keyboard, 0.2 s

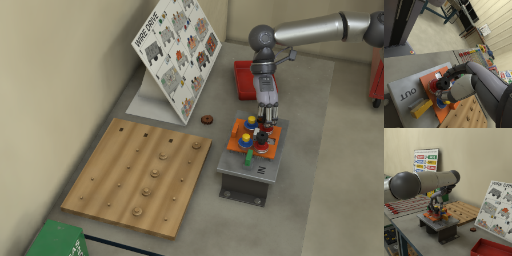R 199 923 985, 0 100 0, 9 0 -100, 35, tips 12 15 104, 20 63 105, 5 63 105, -8 34 55. Base. Camera 1075, 0 70 71, 100 -1 0

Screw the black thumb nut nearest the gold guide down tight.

> r1 q24 x9 thumb 1 8 -1 index 0 -3 -1 middle 0 -3 -1 ring 0 0 -1
